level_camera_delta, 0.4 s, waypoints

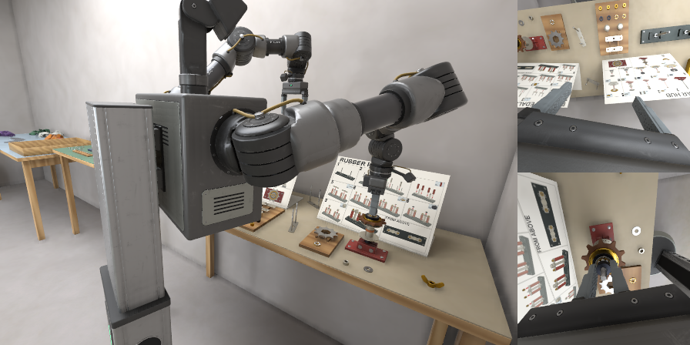R 398 328 780, 0 100 0, -50 0 -87, 24. L 149 35 1122, 0 100 0, -59 0 81, 110. Base. Camera 488, 1 27 96, 100 -5 0

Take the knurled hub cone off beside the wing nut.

R500500500500400500490 L500500500 B500500500
